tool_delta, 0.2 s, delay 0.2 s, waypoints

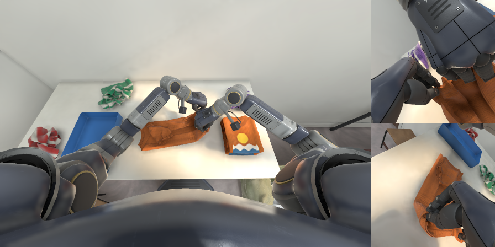R 88 558 265, 8 100 1, -98 8 -17, 0, tips 14 39 125, 21 51 126, 5 51 125, -12 47 122, -28 49 110. L 72 556 370, 8 100 2, -98 8 -17, 0, tips 14 -43 124, 22 -54 127, 3 -53 125, -13 -47 121, -28 -49 109. Base. Head 0 62. Camera 661, 0 88 47, 100 0 0

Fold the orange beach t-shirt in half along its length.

R500533472500500500500t505539479i497478489m500489494r500500500l500501500 L500534472500500500500t507464479i497525488m502510495r500499501l500499500 B501500500
